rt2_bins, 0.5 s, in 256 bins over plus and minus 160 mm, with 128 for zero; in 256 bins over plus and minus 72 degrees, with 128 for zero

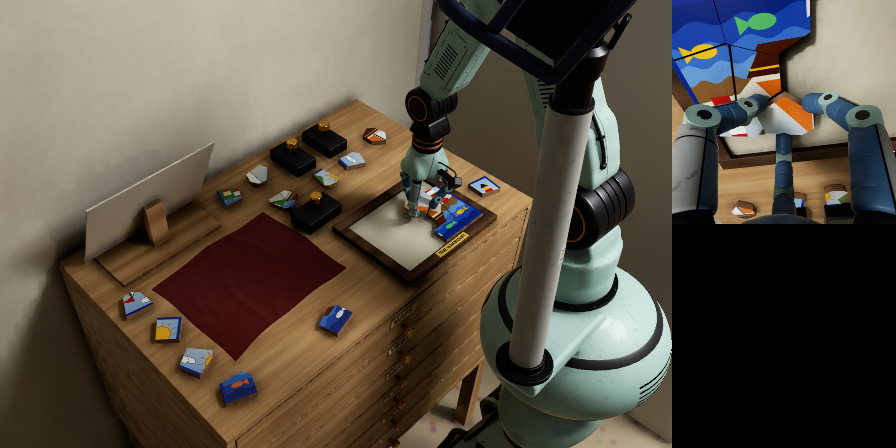R 330 -17 38, -1 0 -100, 64 77 0, 39, tips 0 -26 147, 24 14 147, -25 15 147. Base. Camera -338 895 1027, 52 -51 -69, -70 -71 0

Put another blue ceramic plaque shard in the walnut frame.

0 126 126 127 128 128 128 210 128 124 129 134 130 129 121 132 130 128 128 128
